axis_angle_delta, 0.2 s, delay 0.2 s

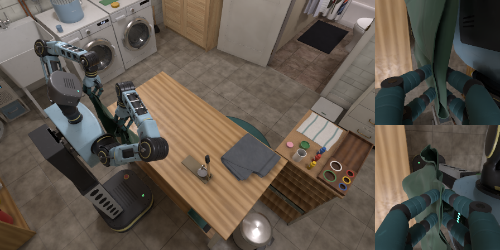R 209 -143 418, -29 1 -96, -96 0 29, 0, tips 19 -4 131, 19 11 133, -19 9 132, -19 -6 131. L 207 139 417, -28 0 -96, -96 0 28, 0, tips 20 3 132, 19 -12 132, -19 -7 132, -19 8 132. Base. Camera -21 -810 1334, 41 40 -82, 70 -71 1

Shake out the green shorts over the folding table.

right position: 0.0 0.0 -4.2; rotation: 0.78 0.47 0.41 0.1; gripper: 0.0; thumb: -0.1 2.6 -1.6; index: 0.0 -4.1 -2.9; middle: 0.0 -3.8 -2.8; ring: 0.0 3.5 -2.5
left position: 0.0 0.1 -4.3; gripper: 0.1; thumb: -0.1 -2.7 -1.8; index: 0.0 3.9 -2.7; middle: 0.0 3.7 -2.8; ring: 0.0 -3.6 -2.8
base: 0.0 0.0 0.0
